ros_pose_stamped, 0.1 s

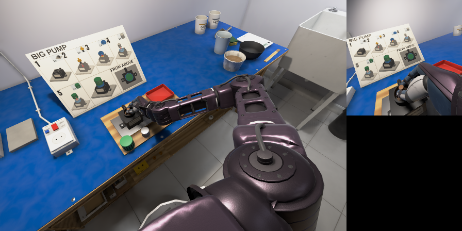R 537 -132 102, 48 67 -57, 81 -58 0, 2, tips 13 28 104, 13 49 105, 6 37 62, -8 34 55, -18 33 49. Base. Camera 110 -47 580, 48 -36 -80, -60 -80 0
pose: {position: {x: 0.5370, y: -0.1324, z: 0.1025}, orientation: {x: -0.790, y: -0.404, z: -0.411, w: 0.211}}
gripper: {position: 0.0025}
thumb: {thumb_x: 0.0126, thumb_y: 0.0281, thumb_z: 0.1043}
index: {index_x: 0.0132, index_y: 0.0494, index_z: 0.1052}
middle: {middle_x: 0.0055, middle_y: 0.0368, middle_z: 0.0616}
ring: {ring_x: -0.0083, ring_y: 0.0338, ring_z: 0.0546}
little: {little_x: -0.0181, little_y: 0.0331, little_z: 0.0494}
base: {forward: 0.0000, left: 0.0000, turn_left: 0.000}

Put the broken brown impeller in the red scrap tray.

pose: {position: {x: 0.5369, y: -0.1328, z: 0.1219}, orientation: {x: -0.790, y: -0.404, z: -0.411, w: 0.211}}
gripper: {position: 0.0000}
thumb: {thumb_x: 0.0136, thumb_y: 0.0381, thumb_z: 0.1013}
index: {index_x: 0.0142, index_y: 0.0404, index_z: 0.1022}
middle: {middle_x: 0.0055, middle_y: 0.0368, middle_z: 0.0586}
ring: {ring_x: -0.0083, ring_y: 0.0338, ring_z: 0.0525}
little: {little_x: -0.0170, little_y: 0.0331, little_z: 0.0478}
